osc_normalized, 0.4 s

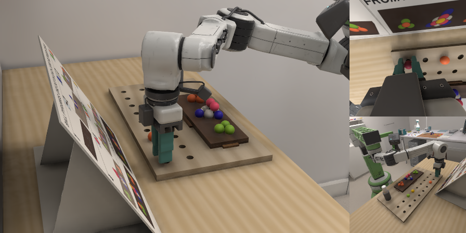R 890 295 39, 0 0 -100, 31 -95 0, 23. Camera 954 1120 532, -10 -89 -44, -99 10 1

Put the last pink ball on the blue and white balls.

[-0.118, -0.212, 0.331, 0.001, -0.001, -0.014, 0.58]
